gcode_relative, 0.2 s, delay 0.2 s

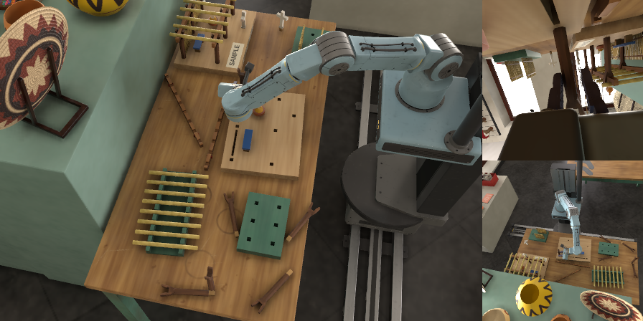R 654 102 93, 5 -86 -50, 100 6 0, 26. Base. Camera 457 1132 1294, 11 -52 -85, -98 -19 0

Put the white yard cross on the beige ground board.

G91 G1 X-1.8 Y1.2 Z1.3
